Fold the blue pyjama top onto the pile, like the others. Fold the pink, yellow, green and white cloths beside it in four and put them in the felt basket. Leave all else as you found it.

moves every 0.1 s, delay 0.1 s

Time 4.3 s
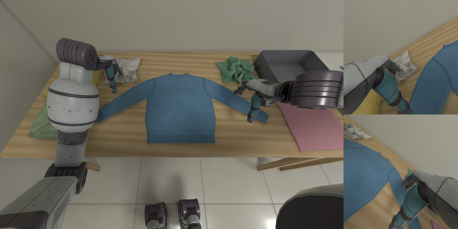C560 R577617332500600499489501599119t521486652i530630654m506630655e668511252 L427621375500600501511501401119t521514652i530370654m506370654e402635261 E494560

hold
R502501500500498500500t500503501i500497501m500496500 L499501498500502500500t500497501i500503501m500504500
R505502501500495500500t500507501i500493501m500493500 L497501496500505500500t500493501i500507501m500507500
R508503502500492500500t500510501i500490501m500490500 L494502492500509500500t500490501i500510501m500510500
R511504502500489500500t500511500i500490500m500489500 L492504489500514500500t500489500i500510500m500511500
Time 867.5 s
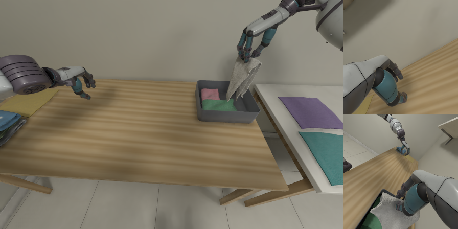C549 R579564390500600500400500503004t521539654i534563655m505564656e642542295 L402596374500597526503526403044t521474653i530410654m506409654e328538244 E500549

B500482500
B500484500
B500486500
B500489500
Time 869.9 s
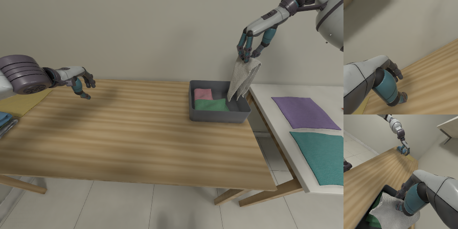C549 R579564390500600500400500503004t521539654i534563655m505564656e644542295 L402596374500597526503526403044t521474653i530410654m506409654e330538244 E500549

hold
hold
R500503501
R500507502
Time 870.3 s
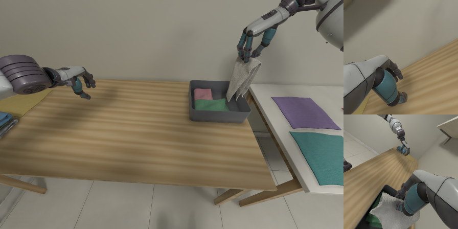C549 R579564390500600500400500503004t521539654i534563655m505564656e644542295 L402596374500597526503526403044t521474653i530410654m506409654e330538244 E500549

R501512502
R502515503
R502516503500501500500
R503515502
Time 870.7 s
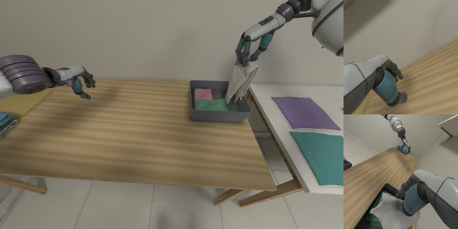C549 R579570391500600500400500503004t521539654i534563655m505564656e644544295 L402596374500597526503526403044t521474653i530410654m506409654e330538244 E500549

R504514501
R505515500
R506515500
R508514501
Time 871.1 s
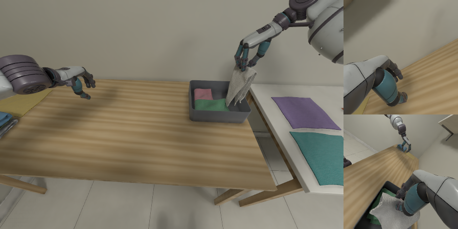C549 R581576391500600500400500504004t521539654i534563655m505564656e644547294 L402596374500597526503526403044t521474653i530410654m506409654e330538244 E500549

R510513501e503502496
R511512500e504501495
R512510500e504502494
R514509500e503504495
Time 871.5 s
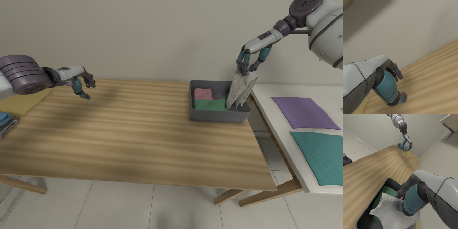C549 R585582391500600500400500504004t521539654i534563655m505564656e646548292 L402596373500597526503526403044t521474653i530410654m506409654e330538244 E500549

R516508500e503502496
R517508499e504501494
R515508499
R511508499
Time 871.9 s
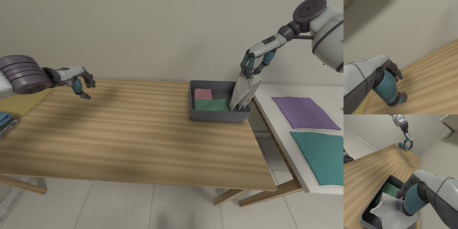C549 R592585391500600500400500504004t521539654i534563655m505564656e647550290 L402596374500597526503526403044t521474653i530410654m506409654e330538244 E500549

R504512499
R498513500
R493511501
R490508501500500501500
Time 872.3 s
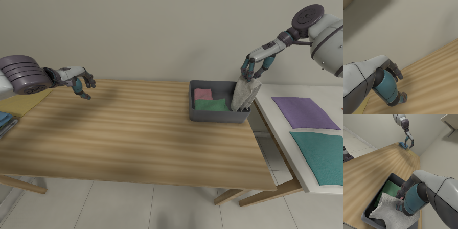C549 R593590391500600500400500504004t521539654i534563655m505564656e648551289 L402596374500597526503526403044t521474653i530410654m506409654e330538244 E500549

R487505500
R484504500
R483503500500500501500
R483504500
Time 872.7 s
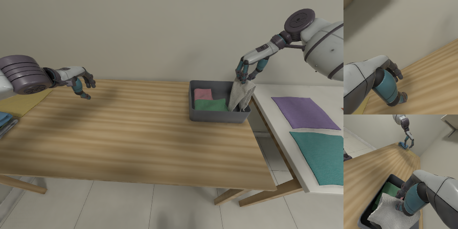C549 R587593391499600500400499504004t521539654i534563655m505564656e647553290 L402596374500597526503526403044t521474653i530410654m506409654e330538244 E500549

R484505501501500501500e498501503
R485506501501500502500e499501502
R487508500
R488509500
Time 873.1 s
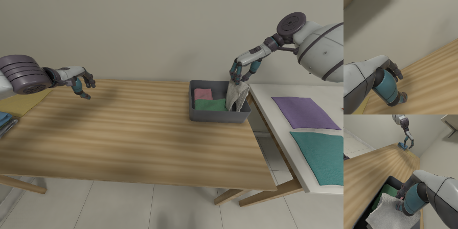C549 R580595391498600500400498504004t521539653i534563655m505564656e646554291 L402596373500597526503526403044t521474653i530410654m506409654e330538244 E500549

R488510500500500501500
R489511500500500502500
R489512500
R490512500500500502500
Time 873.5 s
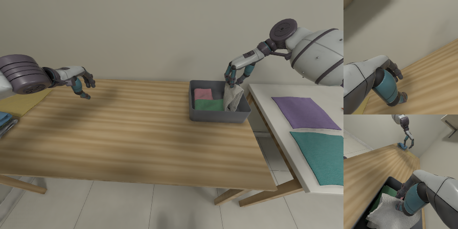C549 R575599391496600500400496504004t521539653i534563655m505564656e645556292 L402596373500597526504526403044t521474653i530410654m506409654e330538244 E500549

R492511500
R495508500
R497504500
hold
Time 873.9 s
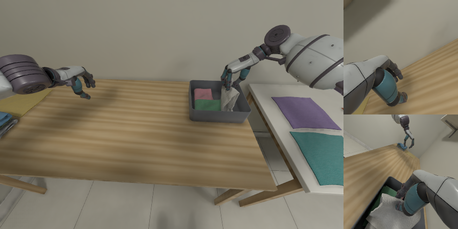C549 R572603391495600500400495504004t521539653i534563655m505564656e644559292 L402596373500597526503526403044t521474653i530410654m506409654e330538244 E500549

hold
hold
hold
hold
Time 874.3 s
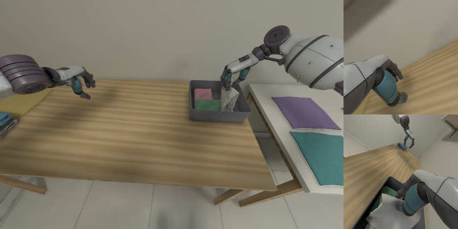C549 R572604391495600500400495504004t521539653i534563655m505564656e644559292 L402596373500597526503526403044t521474653i530410654m506409654e330538244 E500549

hold
R499499500
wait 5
R498503500
R494505500500500501500
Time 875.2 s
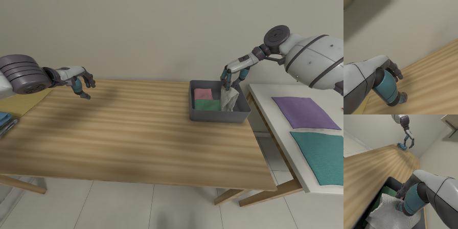C549 R572603391495600500400495504004t521539653i534563655m505564656e644559293 L402596373500597526503526403044t521474653i530410654m506409654e330538244 E500549

R490509500
R488511500500500502500
R487512500500500502500e497504502
R487512500500500502500
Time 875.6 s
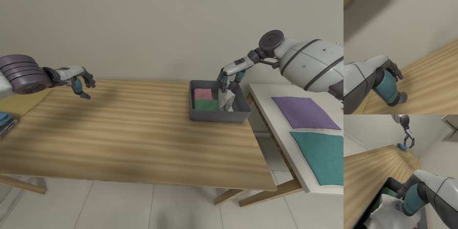C549 R567608391493600500400493504004t521539653i534563655m505564656e643561293 L402596373500597526504526403044t521474653i530410654m506409654e330538244 E500549

R487512500501500502500
R487513500500500502500
R487512500500500502500
R486512500500500502500
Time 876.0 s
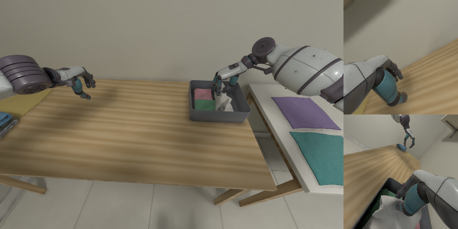C549 R562613391490600500401490504004t521539653i534563655m505564656e641564294 L402596374500597526503526403044t521474653i530410654m506409654e330538244 E500549

R487513500501500502500
R487512501501500503500
R487513500500500503500
R487513500500500503500
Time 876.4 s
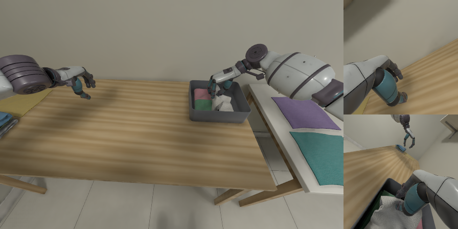C549 R556618392487599501401487504004t521539653i534563655m505564657e639567295 L402596374500597526503526403044t521474653i530410654m506409654e330538244 E500549

R487512500500500503500e496506502
R487513500500500503500e496506502
R488513500501500503500
R488513500501500504500
